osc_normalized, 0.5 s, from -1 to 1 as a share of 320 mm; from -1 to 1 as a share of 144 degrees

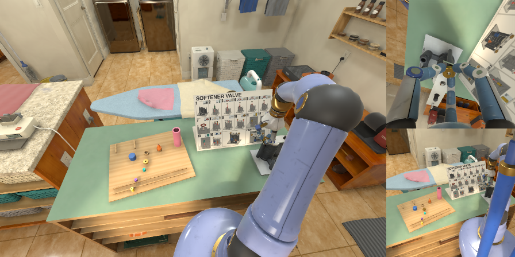R 479 -260 160, -1 0 -100, 99 -12 -1, 18, tips 0 -19 145, 12 5 145, -16 10 145. Base. Camera 20 141 750, 69 -9 -72, -13 -99 0

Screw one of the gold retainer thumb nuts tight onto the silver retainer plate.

[0.000, 0.001, 0.002, 0.001, 0.000, -0.201, 0.74, 0.000, 0.000, 0.000, 0.000, 0.007, 0.005, -0.003, -0.002, 0.004, 0.000, 0.000, 0.000]
